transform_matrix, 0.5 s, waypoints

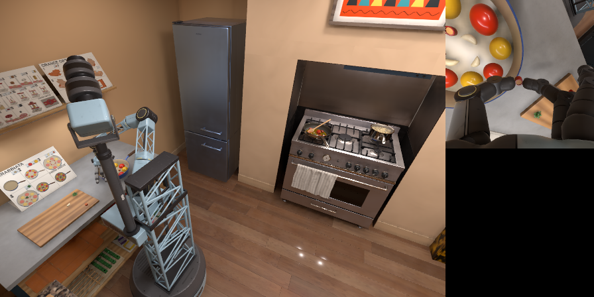R 615 -90 77, -16 16 -97, -70 68 23, 12, tips 0 -20 157, 30 115 164, 0 15 160, -30 116 164. Base. Camera -881 619 1288, 41 -71 -57, -87 -50 0
matrix: -0.698 -0.697 -0.164 0.615 -0.716 0.678 0.165 -0.090 -0.004 0.233 -0.973 0.077; gripper: 0.012; thumb: 0.000 -0.020 0.157; index: 0.030 0.115 0.164; middle: 0.000 0.015 0.160; ring: -0.030 0.116 0.164
base: 0.000 0.000 0.000

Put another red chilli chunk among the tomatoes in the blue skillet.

matrix: -0.799 -0.581 -0.158 0.638 -0.602 0.772 0.205 -0.175 0.003 0.259 -0.966 0.064; gripper: 0.010; middle: 0.000 0.013 0.159
